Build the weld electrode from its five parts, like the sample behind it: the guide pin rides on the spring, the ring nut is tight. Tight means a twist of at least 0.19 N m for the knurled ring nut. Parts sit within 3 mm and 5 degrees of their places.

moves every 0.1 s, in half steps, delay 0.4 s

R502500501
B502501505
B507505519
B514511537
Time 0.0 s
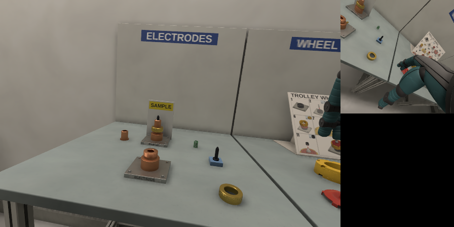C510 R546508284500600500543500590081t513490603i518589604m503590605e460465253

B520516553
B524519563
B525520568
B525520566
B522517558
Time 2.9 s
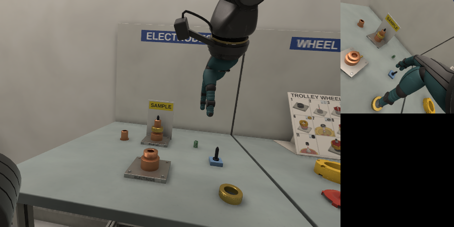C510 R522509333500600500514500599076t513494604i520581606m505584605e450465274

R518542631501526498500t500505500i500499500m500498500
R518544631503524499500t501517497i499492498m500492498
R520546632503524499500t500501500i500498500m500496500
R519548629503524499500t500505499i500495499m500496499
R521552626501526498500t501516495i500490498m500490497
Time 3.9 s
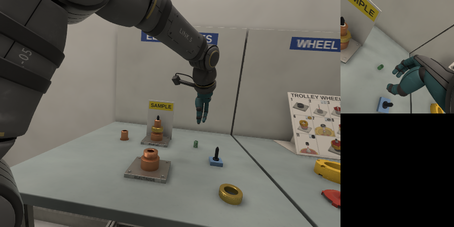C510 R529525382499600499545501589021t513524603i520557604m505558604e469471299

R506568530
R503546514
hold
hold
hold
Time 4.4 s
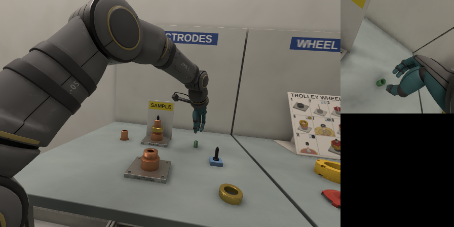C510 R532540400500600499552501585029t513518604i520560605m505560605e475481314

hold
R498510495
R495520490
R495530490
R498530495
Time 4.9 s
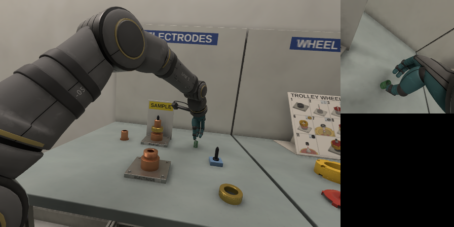C510 R532546402500600500553500585029t513518605i520560605m505560605e476483316

R501522498
hold
hold
Rt500504500i500498500m500497500
Rt500506500i500496500m500495500
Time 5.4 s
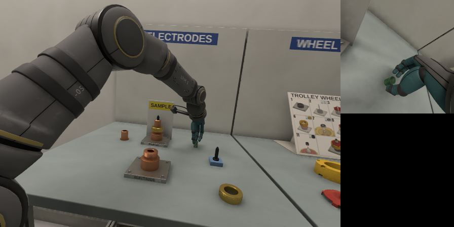C510 R531550401500600500553500585029t513518605i520560605m505560605e475483316

Rt500506500m500495500
Rt500505500i500496500m500495500
Rt500505500i500496500m500495500
Rt500505500i500496500m500495500
Rt500505500i500496500m500495500
Rt499500500i500496500m500500499
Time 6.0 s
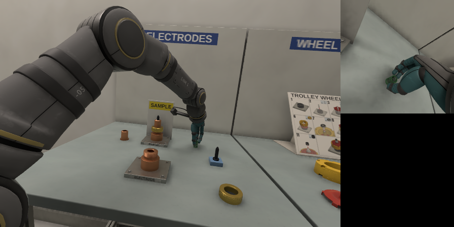C510 R531551401500600500553500585021t513523605i520557605m505556605e476483316

Rt500503499i501500500m500498499
Rt500507497i500499499m500497498
Rt501508498m500497499
Rt500506498
Rt500505499i499498500m500496499
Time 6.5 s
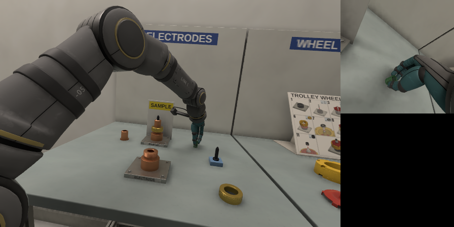C510 R532551401500600500553500585013t513526605i520552605m505551606e476483316

hold
hold
R495476496i500497499
R490454488
R477436472t500506498
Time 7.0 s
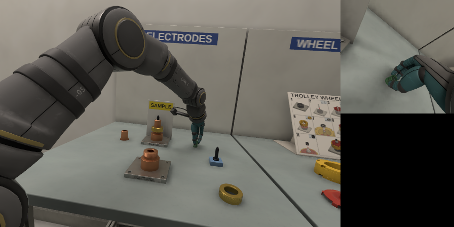C510 R532551401500600500553500585012t513528604i520553605m505552605e476483316

R461436451
R444442429
R430452413
R424462402498498499500
R419472398
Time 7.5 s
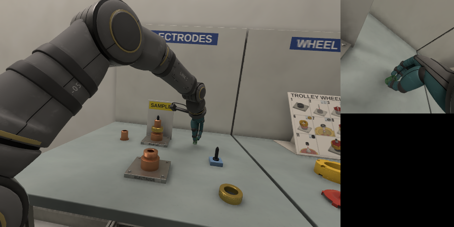C510 R530546399500600500553500585012t513527605i520552605m506551605e474480313

R416478395
R414480394
R415484393
R417486393499498502500
R418490396
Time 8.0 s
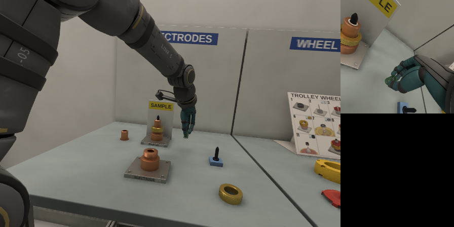C510 R517536382501600501552499585012t513528604i520552605m506551605e462469296

R421494404
R436504422
R454514442
R474514467
R489510485
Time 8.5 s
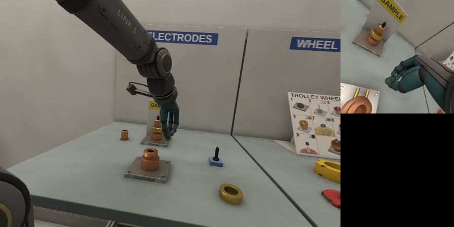C510 R500533361501600501551498586012t513528604i520552605m506551605e450466272

R497504497497500501500
hold
hold
hold
hold
